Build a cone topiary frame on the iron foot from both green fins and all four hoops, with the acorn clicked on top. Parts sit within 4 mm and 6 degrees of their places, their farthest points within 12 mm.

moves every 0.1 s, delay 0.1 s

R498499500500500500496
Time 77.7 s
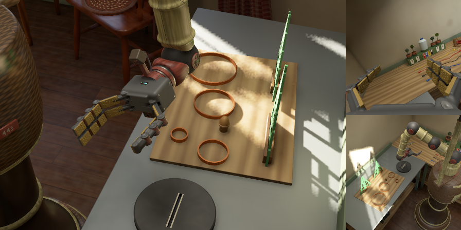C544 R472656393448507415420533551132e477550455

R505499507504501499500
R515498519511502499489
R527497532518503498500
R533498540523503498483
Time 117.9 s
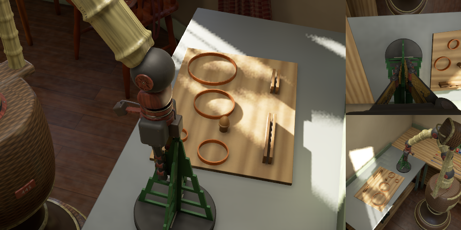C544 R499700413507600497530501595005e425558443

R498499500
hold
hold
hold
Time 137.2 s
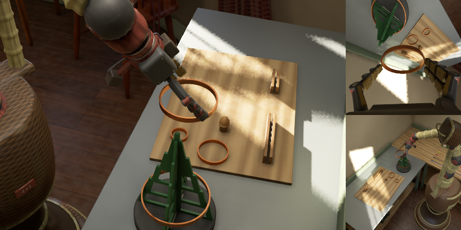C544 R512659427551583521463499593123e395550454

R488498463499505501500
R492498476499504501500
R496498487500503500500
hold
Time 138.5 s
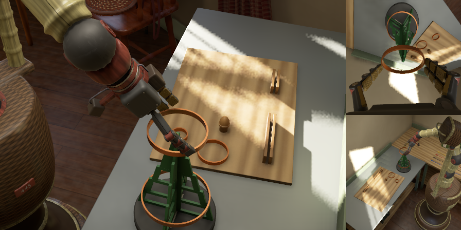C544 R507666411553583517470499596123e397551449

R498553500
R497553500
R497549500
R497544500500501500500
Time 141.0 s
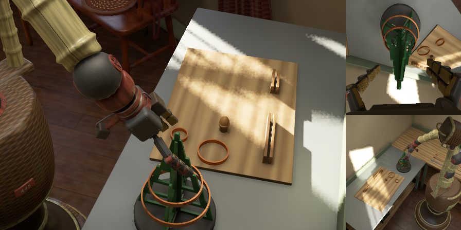C544 R512679417552584515473500596130e405555447

R533481535500502500500
R530494540500502500490
R524512541
R517528539501501499495
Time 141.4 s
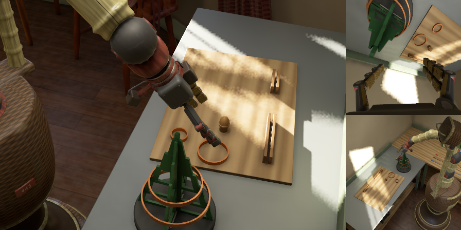C544 R524676430552585513475500597115e408554450

R510539534501502499500
R504544530500502499497
R500547527e525523504
R498548526500501500497e525526505
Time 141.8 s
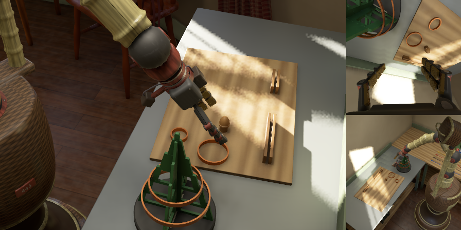C544 R528692443552585512478500597109e417560453

R498547524
R498543522
R498534518
R497528515501501499500
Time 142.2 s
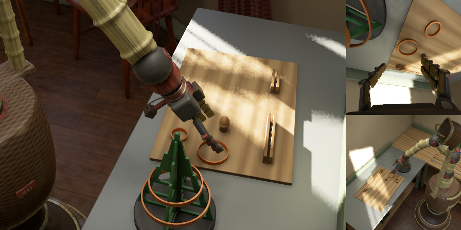C544 R529711453552585512478500598106e425571455

R498520510
R498513507500500500497
R499505503
hold
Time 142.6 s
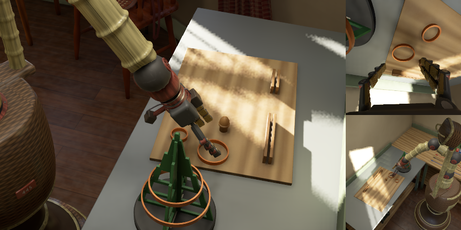C544 R528719457552585511479500598106e426579457

hold
hold
R498498500
hold
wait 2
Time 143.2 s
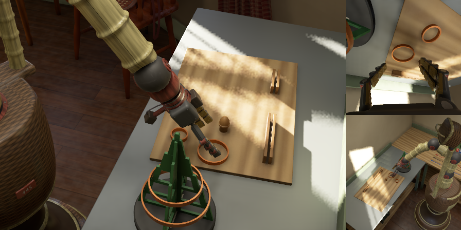C544 R528719457552585512479500598103e427579457

R502505501
R505513501500500499497
R506519502
R505518501
R502515501
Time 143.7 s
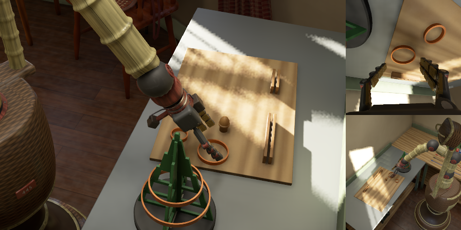C544 R531725458552585512479500598102e429586458

R499512500500500499460
R498507500500500499460
R499502500500500500460
R499499500500500500460
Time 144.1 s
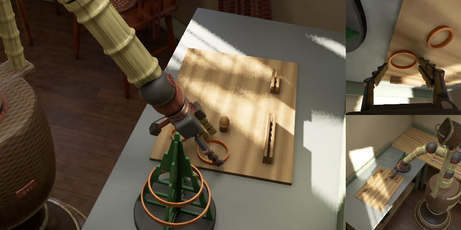C544 R531730458553584512479500598087e430590458

R499499500500500500490
R499499500500500500490
R499499500500500500490
hold
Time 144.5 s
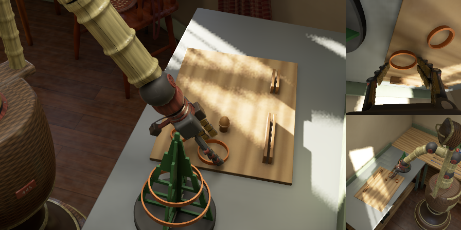C544 R531730458552584512479500598085e430590457

hold
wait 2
R499483499
R499467497500501500500
R499449491500502500500
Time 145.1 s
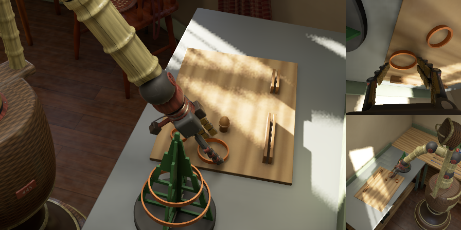C544 R532727458552584511479500598085e430589457

R498444485500503500500
R499442479501505500500
R499443475500506500500
R500444473500506500500
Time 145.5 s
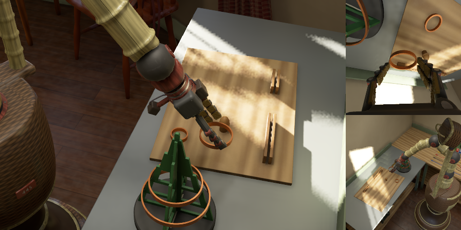C544 R531703450553584509485499599085e425567456

R500444472500506500500
R497445472500506500500
R495445470500506500500
R491446469499507500500
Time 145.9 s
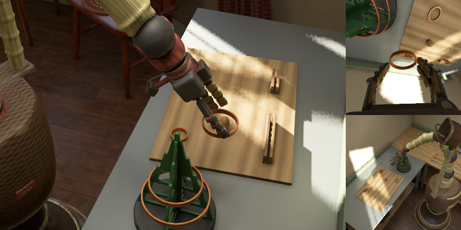C544 R531684441554584505492499600085e419556454

R486448466499507501500e475480498
R479452464499507501500e472483499
R474457462500507500500e470486499
R466468463500508500500e468491501
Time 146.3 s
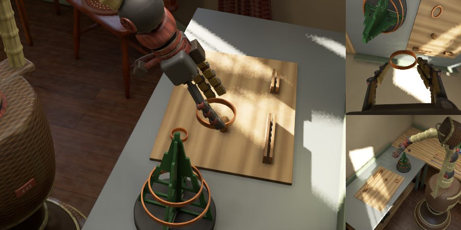C544 R525664427553585500501499600085e407547454

R462476464500508500500e470493503
R463486470499506500500e475495503
R467493476499504501500e482497502
R476498483499503501500e489498501
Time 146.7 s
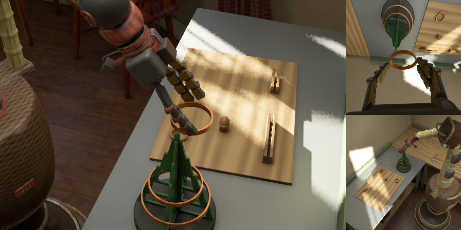C544 R511657415554584496509499600085e393544456

R483499489e494499500
R491499495500502500500e498500500
R495498498500501500500e500500499
Re502500498
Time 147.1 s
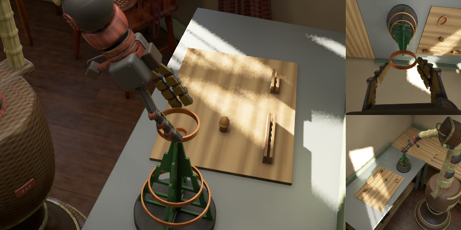C544 R506657411553585494512499599085e389544457

hold
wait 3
R497498500
hold
hold
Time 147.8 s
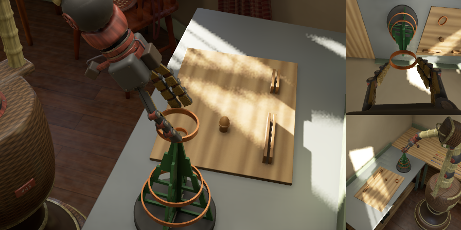C544 R505657411553585494512500599085e389543457

hold
R499510499
R499524500
R499540500
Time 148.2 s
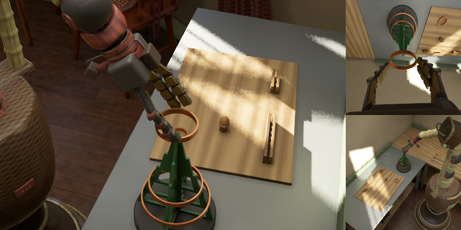C544 R505658411553585494512500599085e390544456

R499545500
R498546500e529512485
R498542500e528513486
R498535500
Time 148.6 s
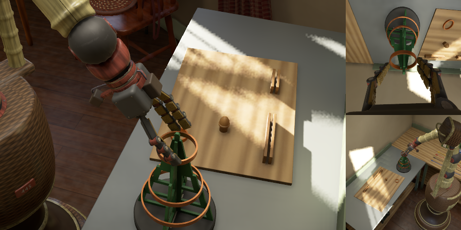C544 R506676411553585494512500599085e399547451

R498527500
R498519500
R498515500
R498508500
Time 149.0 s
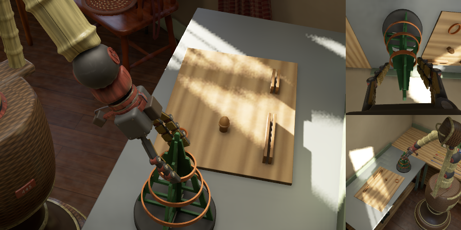C544 R505689411553585494512500599085e406554448

R499502500500500500514
hold
R499500500
hold
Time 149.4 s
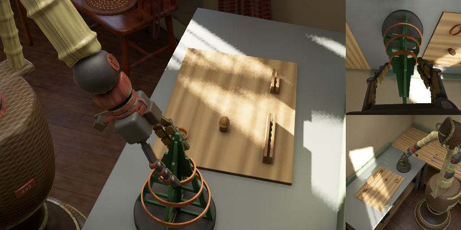C544 R505691411553585494512500599085e406554448

hold
hold
hold
hold
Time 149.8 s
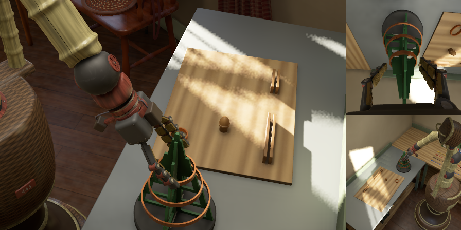C544 R506691411553585494512500599100e407554448

hold
hold
R492485500
R485472502
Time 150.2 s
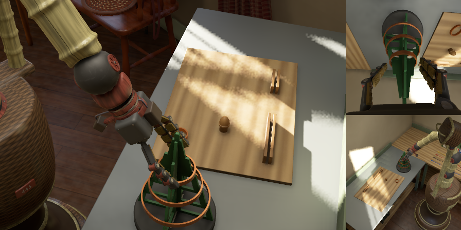C544 R505691411553585494512500599099e407554448

R475461507500498499500
R468463515500497500494
R466476526500494500500
R470494537500492501489
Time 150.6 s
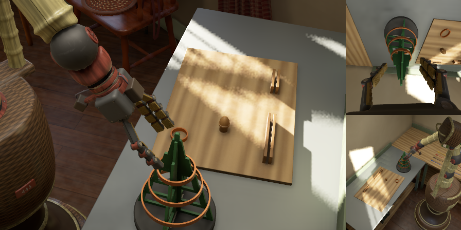C544 R495677415554584495510500600099e394547454

R483514544500490501500
R497525546500490501487
R506533546501490501500e521512498
R510534545501491500495
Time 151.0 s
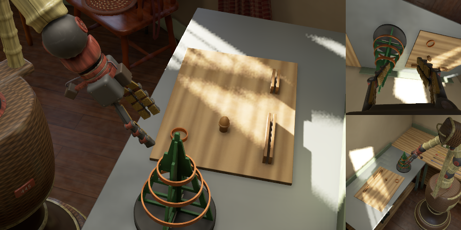C544 R491683433553585501497501600084e387547459

R511535544501491500500
R512533543501491500494
R513533542501491500500
R514534541501491499495
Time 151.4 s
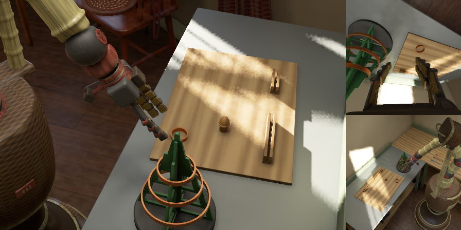C544 R496698450552585508485500599075e396555459

R514534539501492499500
R513531537501492499497
R511526532500493500500
R509520526500494500500
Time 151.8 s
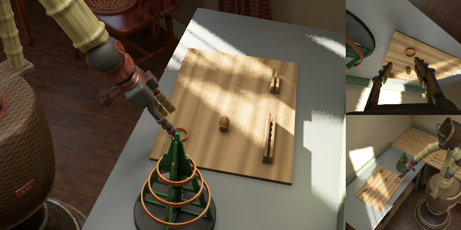C544 R503712465550585514474500597069e404568461

R506514518
R503509512501498499500
R501503506
hold
